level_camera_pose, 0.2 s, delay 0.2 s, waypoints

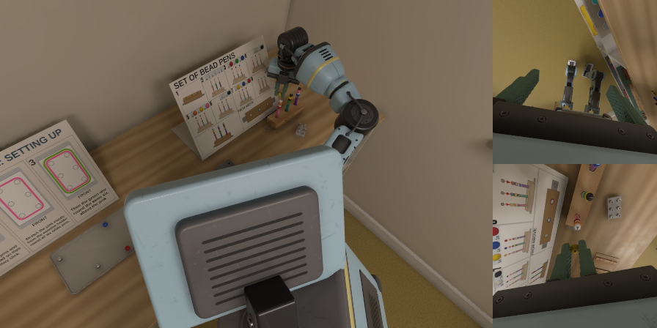R 184 778 820, -1 100 0, 96 1 -28, 14. L -126 697 -63, 0 100 0, 5 0 100, 110. Base. Camera 1741, 7 83 55, 100 -8 0
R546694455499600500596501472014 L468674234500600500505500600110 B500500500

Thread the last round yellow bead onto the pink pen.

R549697458499600500596501473000 B499500500
